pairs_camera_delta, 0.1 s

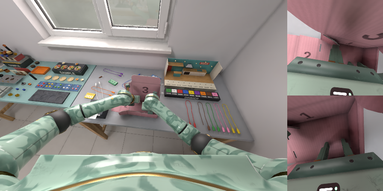R 49 108 706, 3 35 94, 99 9 -6, 40. L -53 31 718, 26 8 96, 96 5 -27, 0. Base. Head 0 54. Camera 654, 0 -58 -81

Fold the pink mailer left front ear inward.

R: position x=+0 y=+5 z=+8 rotation rx=-0.2 ry=+0.1 rz=-0.1 grip=+1 | L: position x=-20 y=+21 z=-43 rotation rx=-0.1 ry=+0.0 rz=+0.0 | base forward=+0 left=+0 turn_left=+0.0 | head pan=+0.1 tilt=+0.0
